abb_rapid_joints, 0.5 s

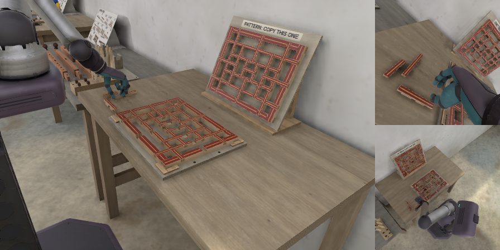R joints -80 60 -43 133 -3 -24 64, 390 162 887, 4 -5 -100, 100 0 4, 22, tips 15 28 124, 24 65 126, 6 66 125, -10 40 66, -22 39 60. Torso joints 782. Base. Camera -8 -886 1377, 51 70 -50, 82 -57 3
MoveAbsJ [-79.6,60.4,-43.2,132.8,-3.4,-24.5,64.0], vmax, fine, tool0;
g_MoveTo 22.0;
Set_thumb [15.1,28.2,124.3];
Set_index [23.8,64.9,125.6];
Set_middle [6.2,65.6,125.5];
Set_ring [-9.7,40.2,66.1];
Set_little [-21.6,38.8,59.5];
Set_torso [781.7];
Set_base [0.0,0.0,0.0];

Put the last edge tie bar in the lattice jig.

MoveAbsJ [-88.1,62.6,-40.5,130.5,4.8,-21.4,66.3], vmax, fine, tool0;
g_MoveTo 22.1;
Set_thumb [15.3,28.1,124.4];
Set_index [23.7,64.0,125.6];
Set_middle [6.2,65.7,125.4];
Set_ring [-9.7,40.3,65.9];
Set_little [-21.4,38.9,59.8];
Set_base [-0.1,0.0,0.0];
